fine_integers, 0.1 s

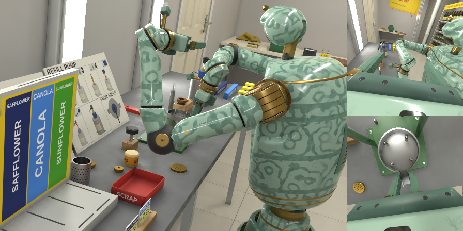R 416 -6 111, 24 3 -97, 14 -99 1, 22. L 424 155 417, -10 -99 -7, -99 10 -3, 110. Base. Camera -173 1468 639, 40 -86 -32, -88 -46 15
41552,-589,11103,-31017,-2268,-3760,2240,42393,15508,41730,11625,-13345,11270,11000,0,0,0

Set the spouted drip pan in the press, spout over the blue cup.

41843,290,11149,-30963,-2199,-3846,1239,42355,15467,41752,11620,-13351,11277,11000,2,-19,0
